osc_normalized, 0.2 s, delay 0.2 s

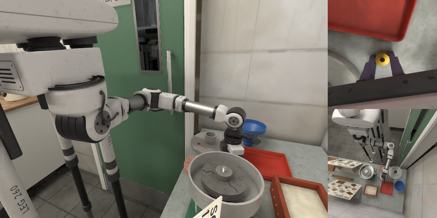R 594 346 15, 1 0 -100, 41 -91 0, 30. Base. Camera 595 -263 513, -40 83 -38, 91 42 -5

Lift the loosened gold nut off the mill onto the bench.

[0.000, 0.000, 0.000, 0.000, 0.000, 0.000, 0.09, 0.000, 0.000, 0.000]
